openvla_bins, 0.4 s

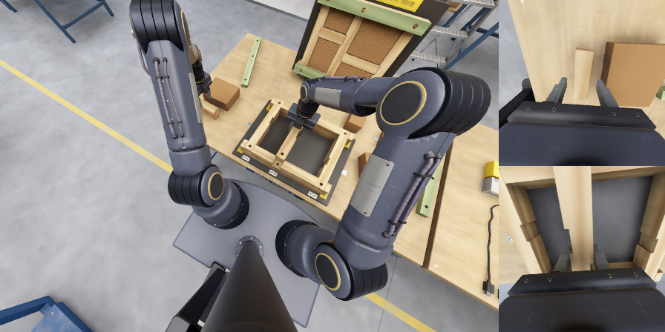R 201 -151 730, 0 36 93, 86 48 -19, 38. L -217 -319 829, 0 36 93, 56 -78 30, 57. Base. Head 28 69. Camera 754, 0 -36 -93

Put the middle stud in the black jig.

128 130 132 129 128 129 60 128 128 128 128 128 128 132 128 128 128 128 128
